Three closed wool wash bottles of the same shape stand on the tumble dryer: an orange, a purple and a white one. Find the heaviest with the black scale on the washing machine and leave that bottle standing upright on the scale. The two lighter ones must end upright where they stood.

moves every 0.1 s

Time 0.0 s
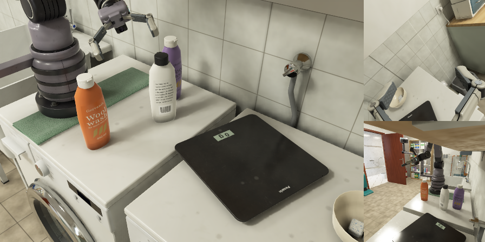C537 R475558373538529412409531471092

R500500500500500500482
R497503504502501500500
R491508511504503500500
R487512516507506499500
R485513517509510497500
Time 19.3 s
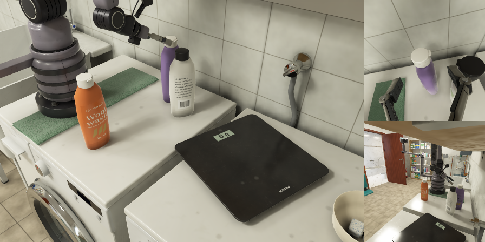C537 R479597469551555566580498440074

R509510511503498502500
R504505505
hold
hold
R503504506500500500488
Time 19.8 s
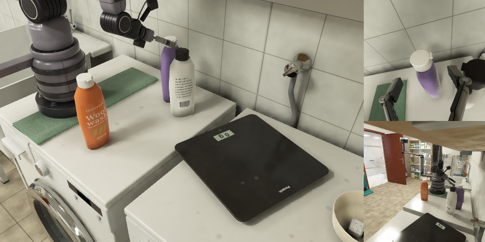C537 R481599471549554568581500441074

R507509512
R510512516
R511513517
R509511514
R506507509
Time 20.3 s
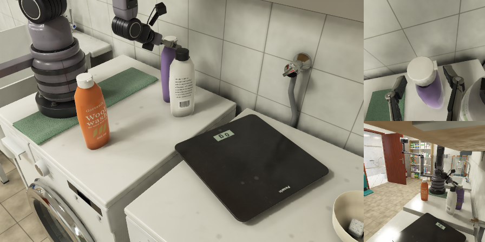C537 R486605479549554568581500441062

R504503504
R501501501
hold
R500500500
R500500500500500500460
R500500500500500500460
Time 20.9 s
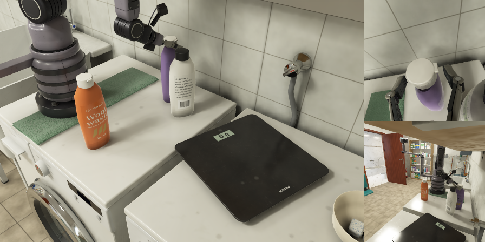C537 R487605480549554568581500441060

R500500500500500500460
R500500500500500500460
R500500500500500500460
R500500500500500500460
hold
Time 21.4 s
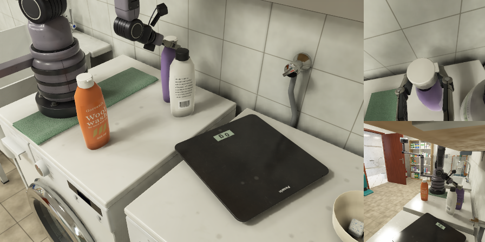C537 R487605480549554568581500441039

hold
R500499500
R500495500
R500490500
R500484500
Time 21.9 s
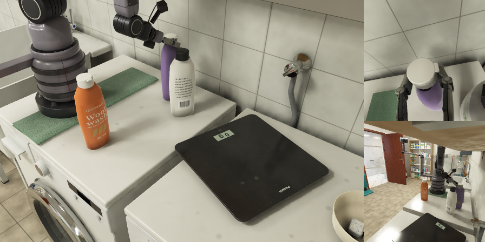C537 R487603480549554568581500441039

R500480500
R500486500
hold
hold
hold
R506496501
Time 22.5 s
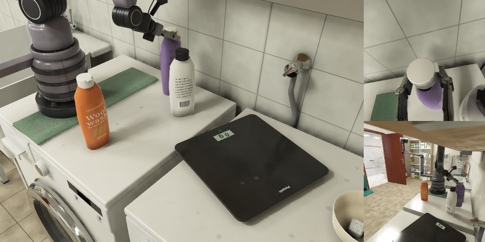C537 R487598480549554568581500441039

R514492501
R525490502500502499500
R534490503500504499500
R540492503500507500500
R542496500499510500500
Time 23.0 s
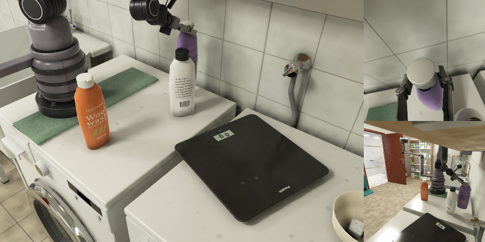C537 R502593481553554565577500436039

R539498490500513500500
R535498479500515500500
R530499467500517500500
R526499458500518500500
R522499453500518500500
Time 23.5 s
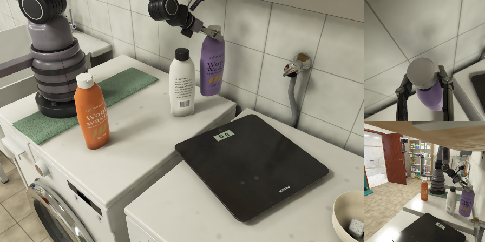C537 R521593468570554547556500417039

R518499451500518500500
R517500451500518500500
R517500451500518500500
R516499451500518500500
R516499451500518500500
